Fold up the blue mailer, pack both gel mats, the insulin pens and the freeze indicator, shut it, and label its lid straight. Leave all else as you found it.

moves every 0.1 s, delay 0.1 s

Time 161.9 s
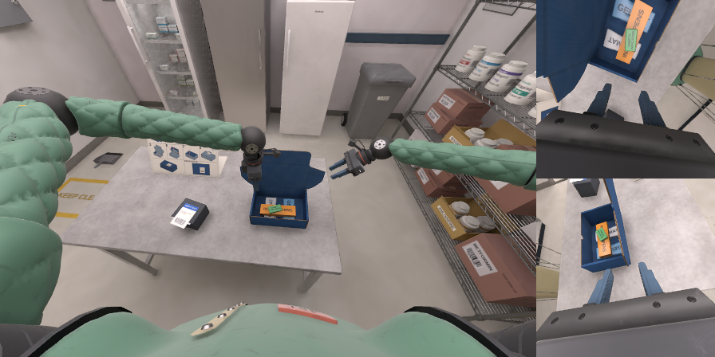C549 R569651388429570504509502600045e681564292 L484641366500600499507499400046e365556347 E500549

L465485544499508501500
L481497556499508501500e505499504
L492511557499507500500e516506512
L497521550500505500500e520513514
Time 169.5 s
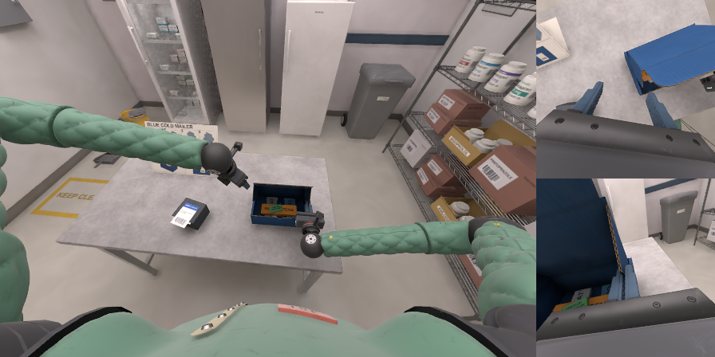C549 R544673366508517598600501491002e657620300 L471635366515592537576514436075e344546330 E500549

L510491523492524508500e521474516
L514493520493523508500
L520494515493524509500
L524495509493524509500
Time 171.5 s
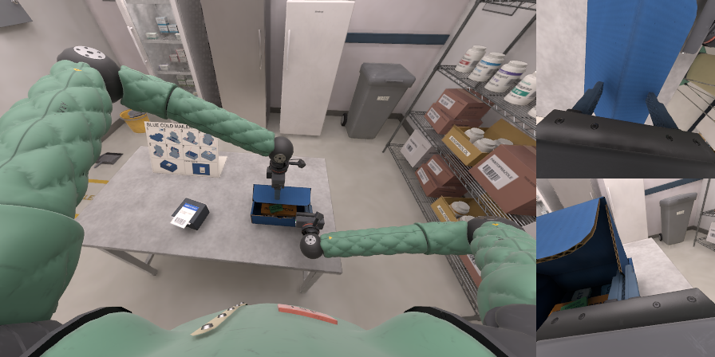C549 R544674366509516598600500491002e655621300 L508654366500600499493499400074e396540361 E500549

L498516509507500499500e505511502
R497496499500500500522 L498516507512500499500e508506503
R498496499 L498511505510500499500e505507502
Le504505502
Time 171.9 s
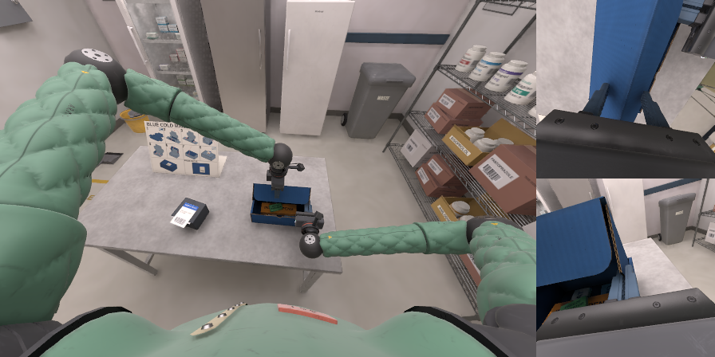C549 R543673366510516598600500490002e655621301 L508658369500599511493511401056e398542362 E500549

hold
L499500500500499500497
hold
R499498498 L499500500500500500490
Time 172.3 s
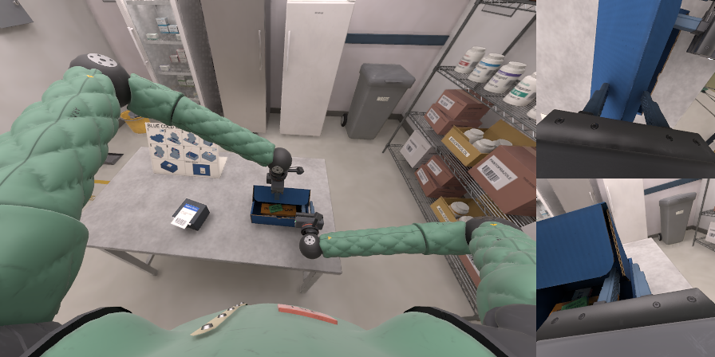C549 R544674366509516598600500491024e655621300 L509661370501599512493512401055e399543362 E500549

R499496485501498500500
R499494469500497499500 L499500499500500500509
R499493461500497498500e509502490
R500492459500497498500e508501490
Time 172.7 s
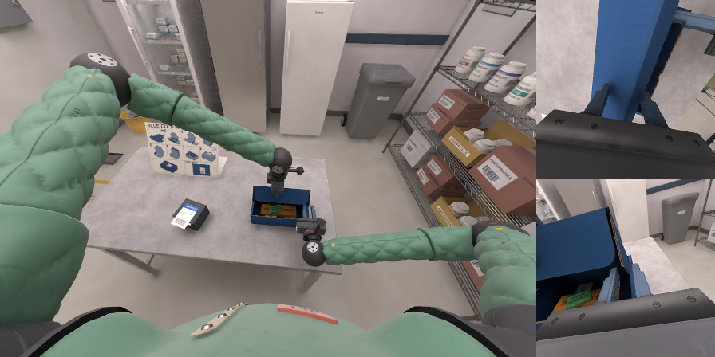C549 R544673357506516599600499494024e657621297 L509661370500599512493512401056e399543362 E500549

R514490465e517491483
R532488471e529476474
R545484481e537463469
R552480489e540454465
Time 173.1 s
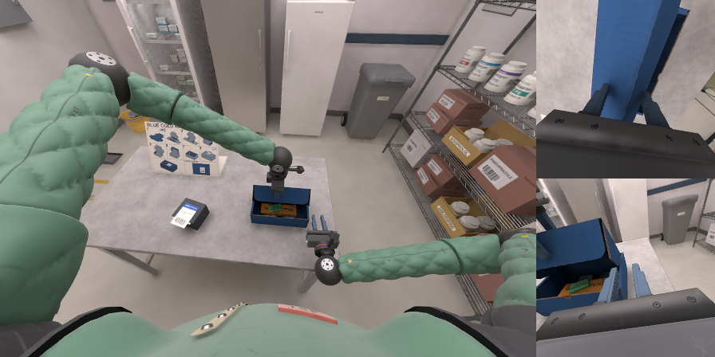C549 R553668343505516599600498496024e665616289 L509660370500599512493512401057e399543362 E500549

R537484496e527465476
hold
R499498500
R498499500
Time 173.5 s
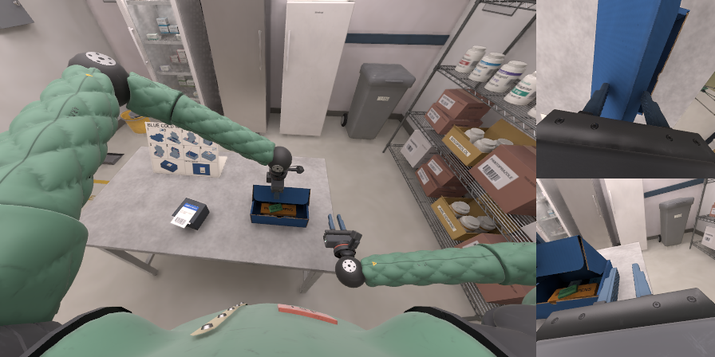C549 R565663342505516599600498496024e676603279 L508660370500599512492512401057e398543363 E500549

hold
hold
hold
R498498498
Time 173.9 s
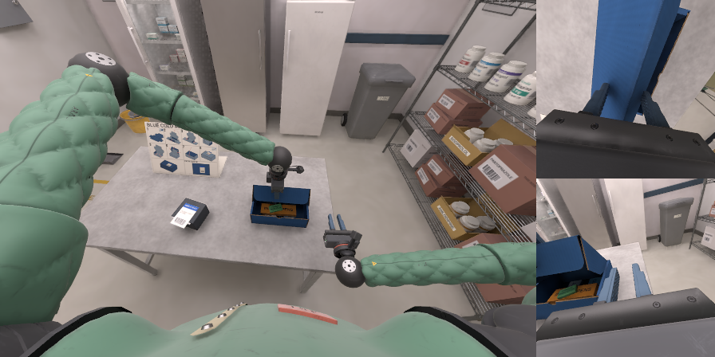C549 R565663342505516599600498496024e676603279 L508660370500599512493512401056e398543362 E500549

hold
R498499499
hold
hold
L498509494511501499500
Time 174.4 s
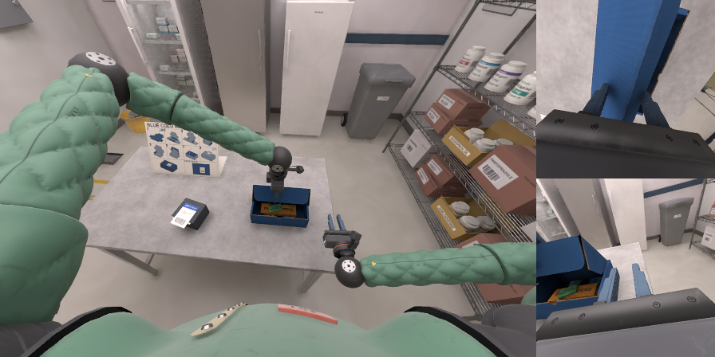C549 R565663342505516599600498496024e676603279 L508660370500599512493512401057e398543362 E500549

L498518489520502498500
L499520487522501498500
L499519488521500498497
L498520490519501498500
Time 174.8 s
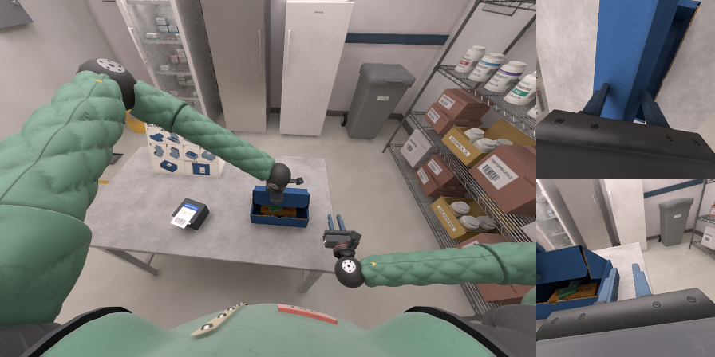C549 R565663342505516599600498496024e676603279 L508666367502594534492534406057e401547364 E500549

L498521491519501498509
L498521492519500498500
L499520493516500498515e501550496
L499513493503500500500e491533495
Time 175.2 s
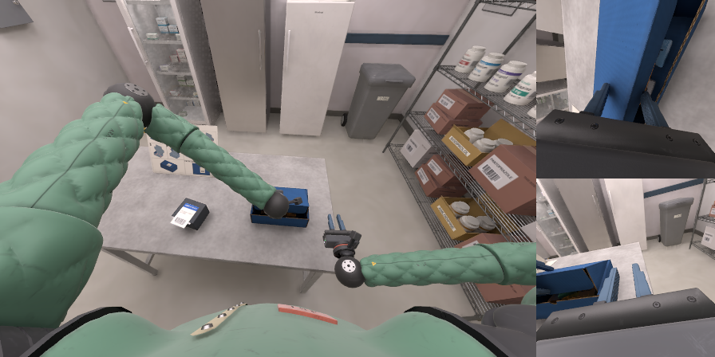C549 R565663342505516599600498496024e676603279 L508673363505582557492557418054e406561365 E500549

L497505493490500501500
L497502492484500501500
L497501492482500502500
L498500492478500503503
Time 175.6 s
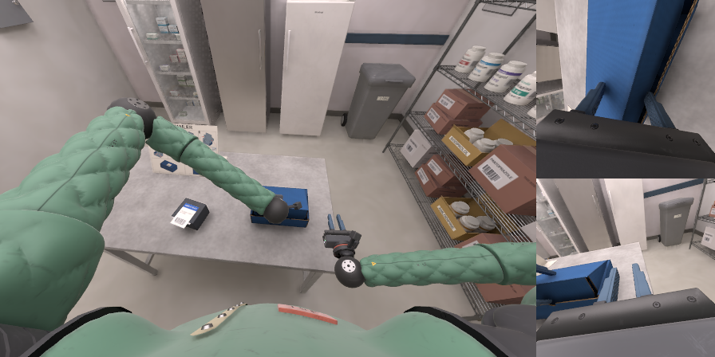C549 R565663342505516599600498496024e676603279 L508678360505584553492554416069e402568363 E500549

L498500492474500503500e495481501
L498502493474500502500
L498505495475500502500
L499508496481500501500
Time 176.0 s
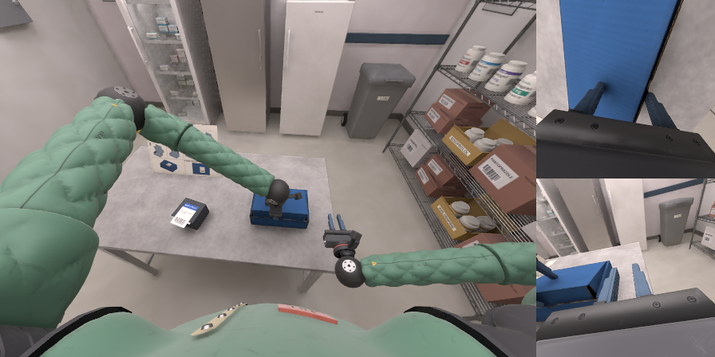C549 R565662342505516599600498496024e676603279 L507678357502598522491522403072e399561363 E500549

L499510497487499501500
L499510498492500501500
L498509499
L498507499
